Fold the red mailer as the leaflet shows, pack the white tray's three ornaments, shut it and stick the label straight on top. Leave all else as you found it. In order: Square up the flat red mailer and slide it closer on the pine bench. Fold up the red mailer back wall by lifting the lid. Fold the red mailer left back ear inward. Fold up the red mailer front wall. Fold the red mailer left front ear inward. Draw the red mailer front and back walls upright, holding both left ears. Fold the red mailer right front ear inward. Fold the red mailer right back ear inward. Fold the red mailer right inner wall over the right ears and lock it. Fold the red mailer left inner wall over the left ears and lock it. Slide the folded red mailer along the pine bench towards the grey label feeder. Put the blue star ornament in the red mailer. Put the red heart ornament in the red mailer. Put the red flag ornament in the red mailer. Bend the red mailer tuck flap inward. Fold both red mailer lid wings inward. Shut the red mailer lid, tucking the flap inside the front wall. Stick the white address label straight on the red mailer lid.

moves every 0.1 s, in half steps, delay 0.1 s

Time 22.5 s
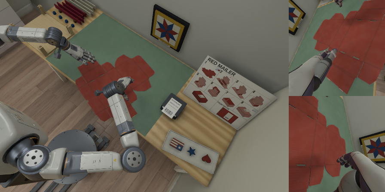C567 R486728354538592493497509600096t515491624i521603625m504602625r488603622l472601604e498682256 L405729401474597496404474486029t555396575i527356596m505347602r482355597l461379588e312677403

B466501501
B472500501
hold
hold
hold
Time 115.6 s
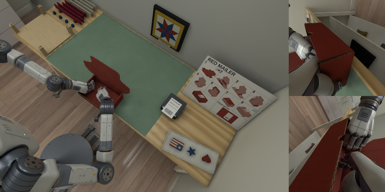C567 R453756355528587540423496564076t508501624i517593625m504592625r488593622l472594608e460731244 L423751375535559573418481554005t516461623i521440625m504442624r488443621l473442609e318692391

L500542514e501516494
L498542514t501491497m500501500r500501500
hold
hold
hold
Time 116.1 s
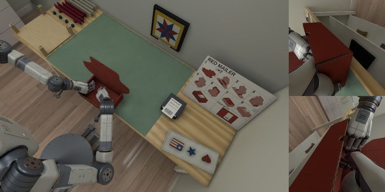C567 R453756354528587540423495563076t508501624i517593625m504592625r488593622l472594608e460731244 L423753375534560572418482554006t513463624i521441625m504443624r488443621l473442609e319693391

hold
R502500500t507505501i504495501m500496500r500492500l500493502 L499522508504502499500t503487495i500506498m500502499r500501500l500501500
R502470498t507516501i504490501m500493500 L498510500502502498500t505476490i500511496m500505498r500502499
R499428496t507529498i503483500m500490499 L500508498t506468484i499516493m500507496r500503499l500502499
R497394492t504536494i500480499m500489499r500496500l500497500 L498508498m500507497r500503499
R495394479500504500500t503532491i500479497m500486498r500494500l500494500 Li499516493m500507497
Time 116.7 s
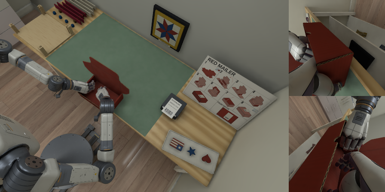C567 R453751354527588538423496563054t514515625i521584625m504586625r488585622l473587610e462730245 L423753375533561572418482554004t514462623i521442625m504443624r488445621l473443609e319692391

R499426478500508498500t500488502i501501501m500496501
R502466486 Lr500503499
Li500517493
Ri500504500
Rt500497500 L500500500500500500500
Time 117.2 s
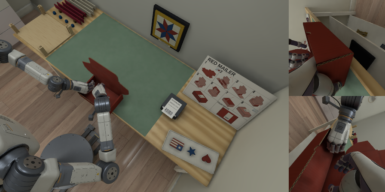C567 R452736350529588538425497566044t515518625i521578626m504578626r488580622l473581610e466726245 L423753375534560572418482554004t513461623i520442625m504443624r487445621l473444608e318693391

R500500500
hold
hold
L500502500
hold
